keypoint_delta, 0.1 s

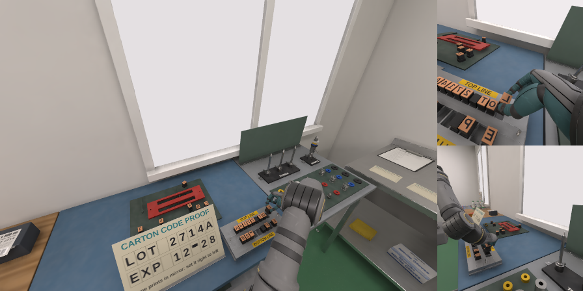R 243 658 509, -50 83 -25, -42 2 91, 9, tips 13 24 104, 13 53 105, 5 38 52. Base. Head -26 31. Camera 741, 0 52 85, 100 0 0

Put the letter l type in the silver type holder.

R499505502497499505505499489t501514496i502486495m500500501 B500500500
